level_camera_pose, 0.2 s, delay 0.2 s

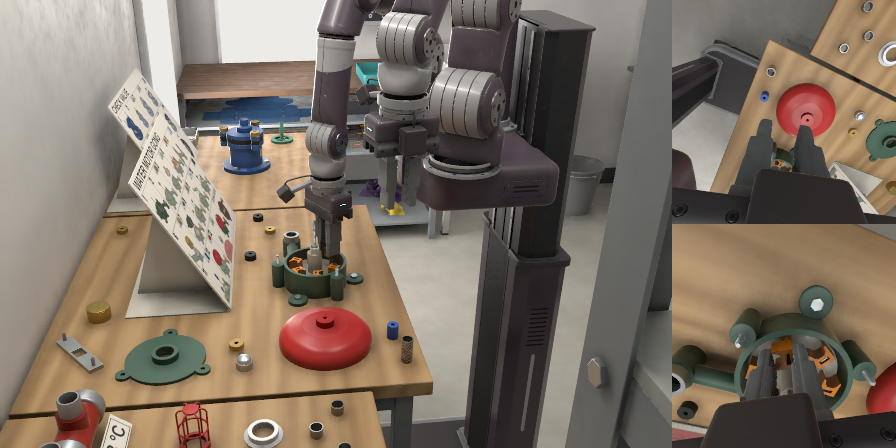R -18 617 1192, 1 100 0, 59 0 -81, 18. L 88 385 898, -1 100 0, -93 -1 -36, 23. Base. Camera 1545, 0 43 90, 100 1 0
R496654548501600500559500419018 L522596474499600500407499464023 B500500500

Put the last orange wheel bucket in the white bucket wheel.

R495659548501600500559500419000
